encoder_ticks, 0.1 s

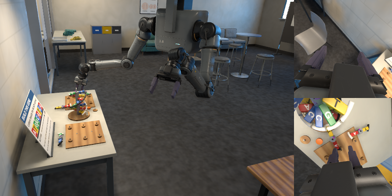R joints 7 23 49 66 -37 -67 -57, 387 -678 151, 23 -16 -96, 66 -70 28, 32. L joints 14 12 2 123 -12 -89 26, 573 313 489, 73 18 -65, 24 -97 0, 94. Torso joints 648. Base. Camera 1303 841 854, -70 -59 -40, -66 75 4
2125,2304,2604,2801,1624,1284,1398,32,2209,2180,2068,3448,1915,1030,2343,94,648,0,0,2048

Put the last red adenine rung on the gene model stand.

2066,2328,2539,2731,1660,1414,1338,32,2209,2181,2067,3447,1915,1030,2344,94,648,0,0,2048
